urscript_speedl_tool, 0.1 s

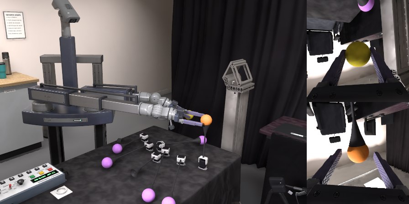R 261 507 1360, 96 10 -26, 27 -21 94, 80. L 233 580 1636, 89 40 -19, 21 0 98, 58. Camera 793, 0 29 96, 100 -1 0

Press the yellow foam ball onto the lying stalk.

speedl(in_tool([0.024, -0.048, -0.213, 0.11, 0.02, -0.03]), a=5) # right
rq_move(0) # right
speedl(in_tool([0.022, -0.044, -0.016, -0.09, 0.06, 0.21]), a=5) # left
rq_move(102) # left
